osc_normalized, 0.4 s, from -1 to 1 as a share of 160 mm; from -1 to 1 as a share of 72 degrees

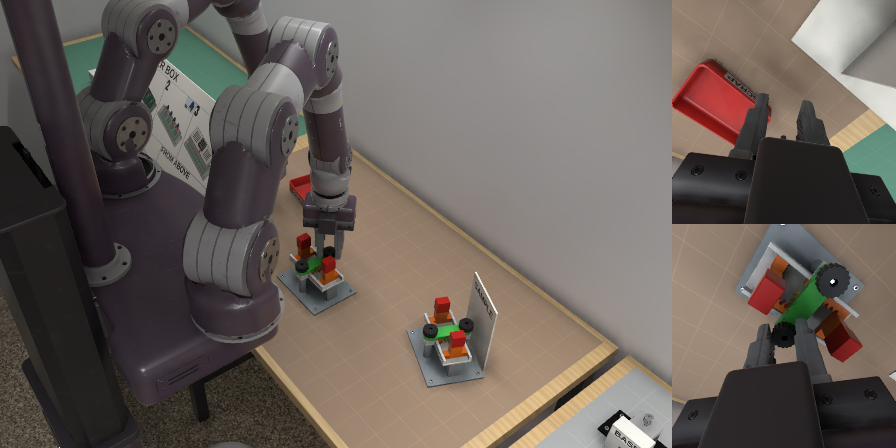R 370 6 79, 0 0 -100, -72 69 0, 25. L 417 277 92, 0 1 -100, -45 89 1, 32. Base. Camera -242 -798 1001, 47 60 -65, 79 -61 1

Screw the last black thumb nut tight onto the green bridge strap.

[0.003, -0.003, 0.000, 0.000, 0.000, -0.023, 1.00, 0.000, 0.000, 0.000, 0.000, 0.000, 0.000, 0.31, 0.000, 0.000, 0.000]
